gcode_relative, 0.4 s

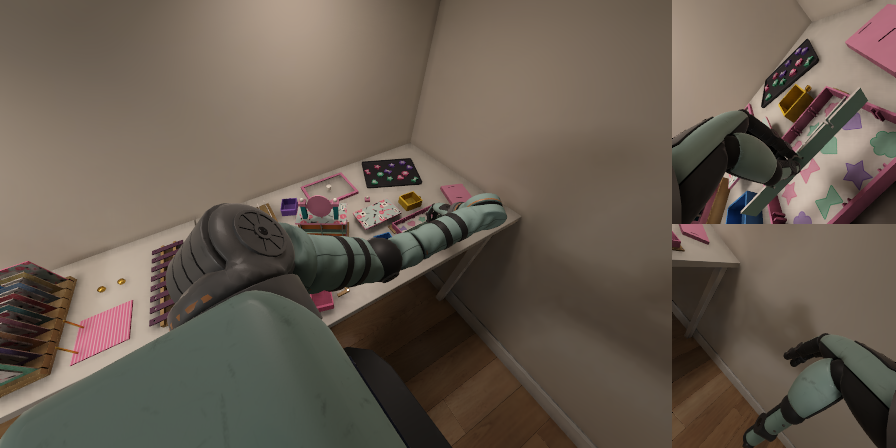R 398 -200 236, 0 0 -100, 100 0 0, 81, tips 13 -10 103, 18 89 104, 3 90 105. L 583 289 71, -1 11 -99, -18 -98 -11, 0, tips 13 -34 104, 17 -44 105, 3 -44 105. Base. Head 55 47. Camera 71 65 637, 34 56 -75, 82 -57 -5

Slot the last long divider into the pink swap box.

T2 G91 G1 X-0.3 Y0.3 Z-8.6
